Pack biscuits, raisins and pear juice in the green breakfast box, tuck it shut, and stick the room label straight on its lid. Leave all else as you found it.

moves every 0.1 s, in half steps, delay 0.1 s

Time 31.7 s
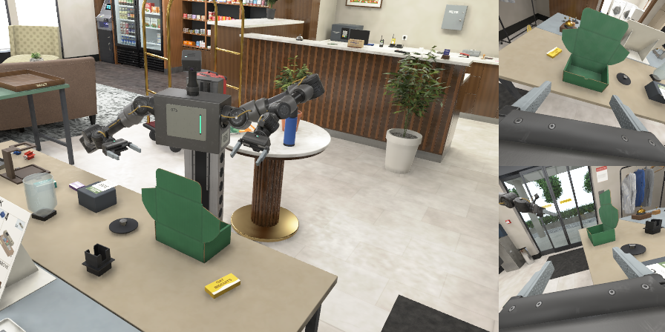C523 R372686684579507439438501421110e294709777 L502665635455550426413496550110e577607725

hold
R490500495502504499500
R473502488506512500493
R449502481513522502500
R432504475518530502495
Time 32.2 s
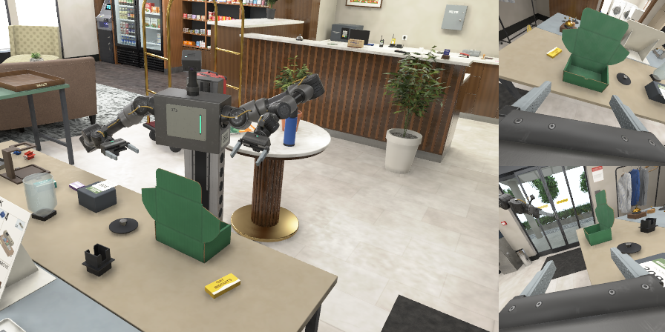C523 R367686682574510433433505426103e292707779 L502665634455550426413496550110e577607725

R420504470520536502500
R415506468520538502495
R412506467520538502500
R413504468520536502496
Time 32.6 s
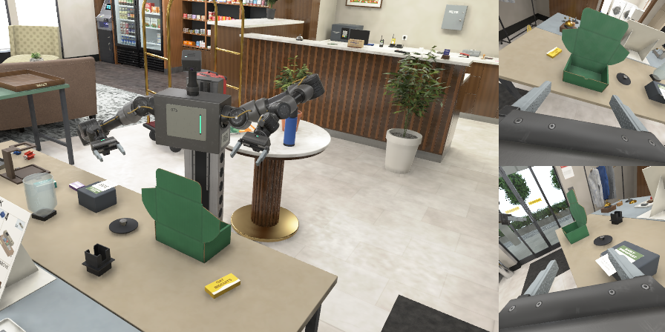C523 R349687675553522418415513448089e288699783 L502665635455550426413496550110e577607725

R414506470522538501500
R415508474522538501495
R416510478520538502500
R416512482520538504496
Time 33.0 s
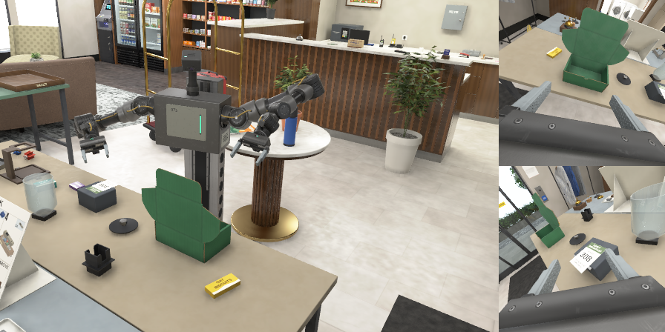C523 R334689671534532412406518470084e283690783 L502665634455550426413496549110e577607725

R419514485522538503500
R420518489522538501500
R422520493520538502500
R423524499520538502500
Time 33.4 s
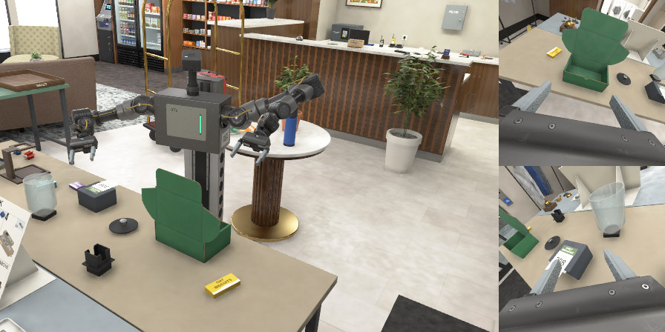C523 R317692669509547412402519501080e280682780 L502665634455550426413496549110e577607725

R425524504522538503500
R429528508522538503500
R431530509522538503500e492476458
R432532513522536501500e494470464
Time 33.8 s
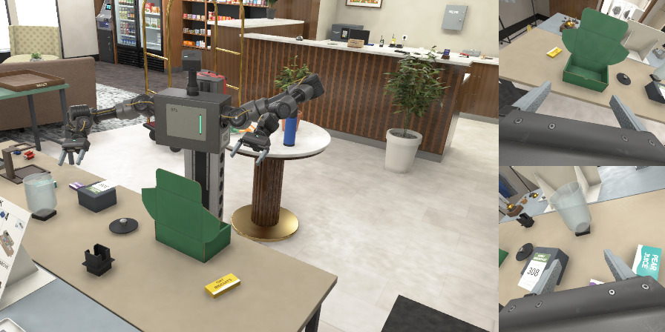C523 R303698670487559420405516528080e278677773 L502665634455550426413496549110e577607725

R432534517522538501500e492464465
R436536522522538501500e495466461
R439536521520536502500e496460463
R443534519520534502500e495442466
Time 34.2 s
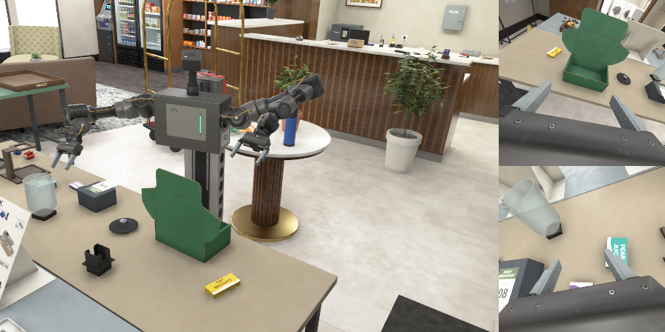C523 R292704673470568433414511549080e277670767 L502665635455550426413496549110e577607725

R444534521520534502500e497428465
R445532523520534502500e495424466
R450528521518530502500e499434466
R460522518515524501500e502450470
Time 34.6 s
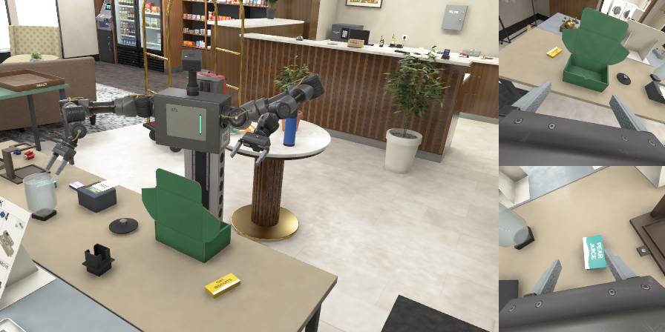C523 R280710678455575451428502570080e276656761 L502665634455550426413496549110e577607725

R474514511511514501500e501468478
R487508506
hold
R501500502500502500500
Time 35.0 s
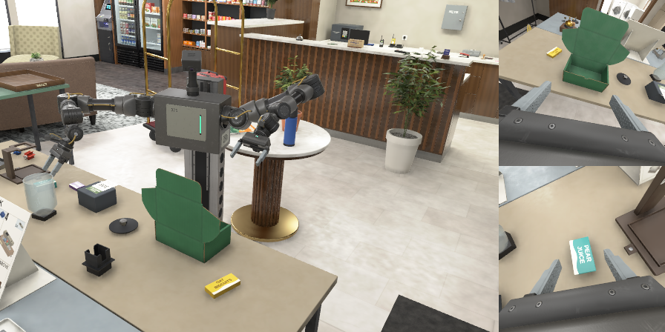C523 R278712679453577456431500573080e277652759 L502665634455550426413496550110e577607726

hold
hold
R493514492e499498498
R486528484500498500500e500500500
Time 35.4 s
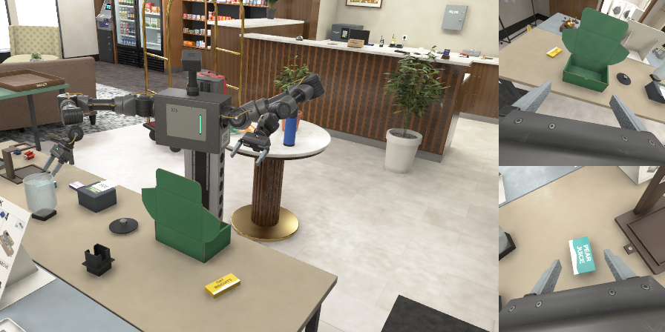C523 R277713679453577456432500573080e277652758 L502665634455550426413496550110e577607725

R480540477e499506498
R478544474
R481542475
R482536479
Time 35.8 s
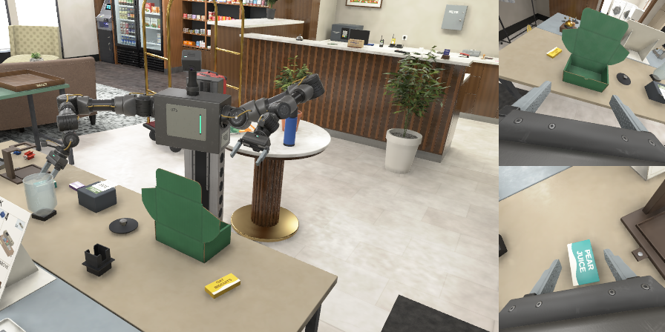C523 R273721674453577456431500573080e277654757 L502665634455550426413496549110e577607725

R486528484
R487522487
R493512492
hold
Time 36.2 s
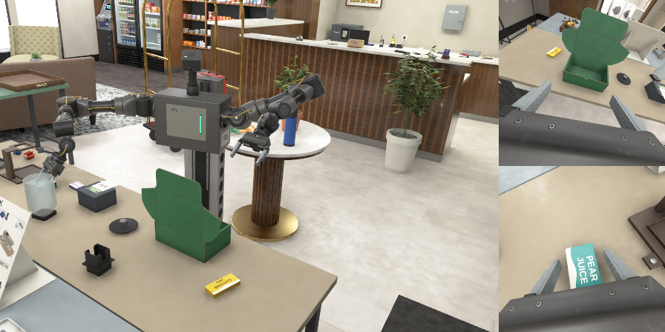C523 R271725671453577456431500573080e277656756 L502665634455550426413496550110e577607725

R500500500
R501500502500500500460
R501500502500500500460
R500500500500500500460
R500500500500500500473
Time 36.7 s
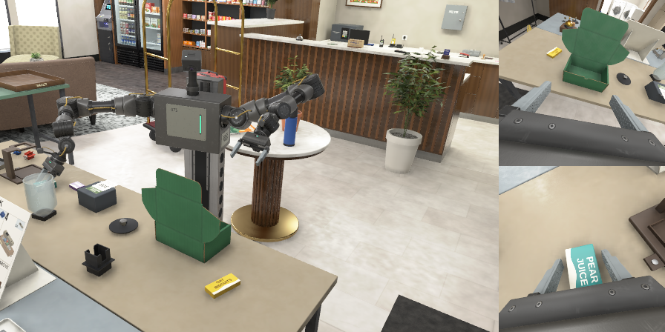C523 R271725671453577456431500573050e277656756 L502665634455550426413496550110e577607725

hold
hold
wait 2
R500476500
R502452499
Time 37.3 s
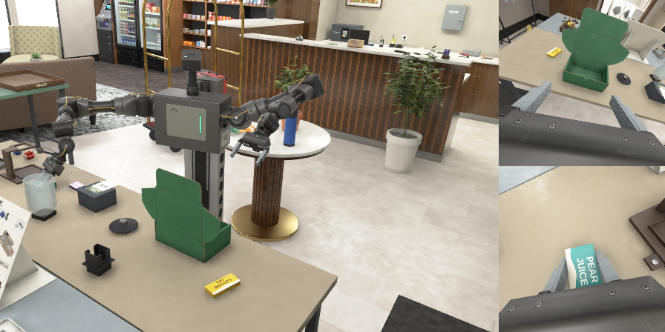C523 R271723671453577456431500573050e277656756 L502665634455550426413496549110e577607725

R509428497500498500500
R521418495500494500500
R540410488498490501500e505446484
R559406482498486501500e511424475
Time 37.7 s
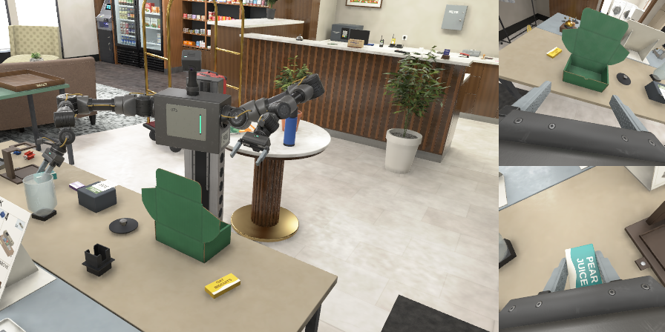C523 R275710670455576454429500570050e277650755 L502665634455550426413496549110e577607725

R571402480498484501500e517410469
R576404480500484500500e523404469
R578406482500482500500e529398473
R582410480500482500500e535394478
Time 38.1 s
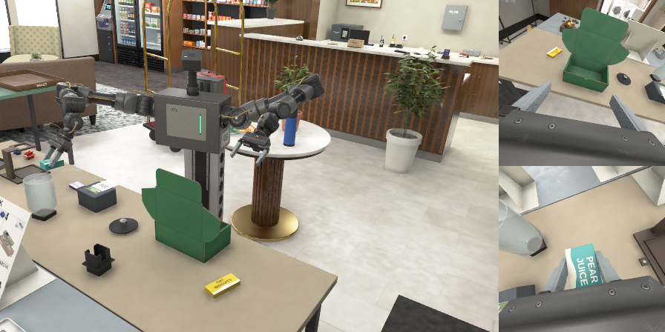C523 R289691666460576448421501562050e281631750 L502665634455550426413496549110e577607725

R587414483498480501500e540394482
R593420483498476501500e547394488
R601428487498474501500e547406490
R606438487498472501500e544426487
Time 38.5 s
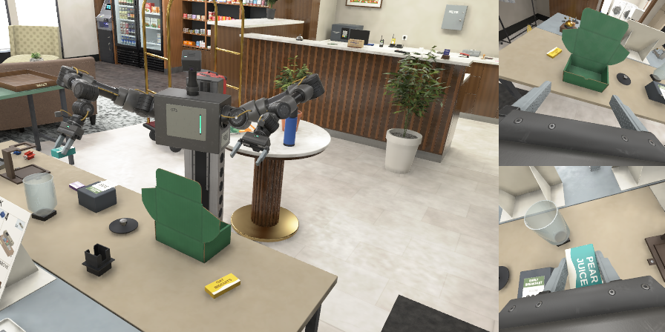C523 R309674662469575441412501547050e290611747 L502665634455550426413496549110e577607725

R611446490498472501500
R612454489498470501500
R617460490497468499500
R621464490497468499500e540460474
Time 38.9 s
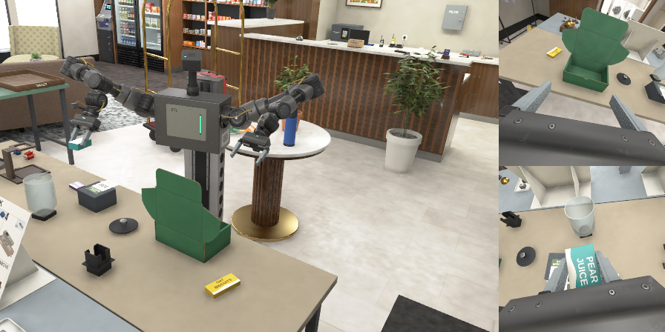C523 R332665660482573435404501528037e297602742 L502665634455550426413496549110e577607725

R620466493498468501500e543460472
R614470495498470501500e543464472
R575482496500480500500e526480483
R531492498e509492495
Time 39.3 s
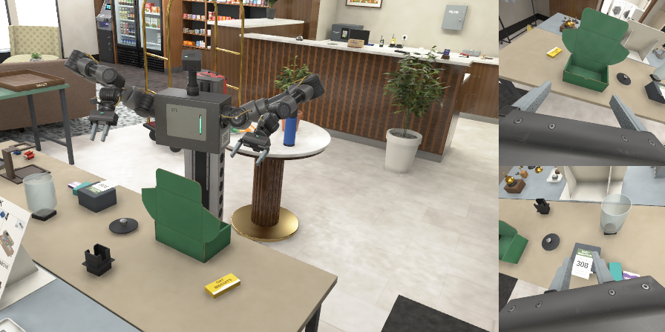C523 R350660659492573432401500512037e305595737 L502665634455550426413496549110e577607725

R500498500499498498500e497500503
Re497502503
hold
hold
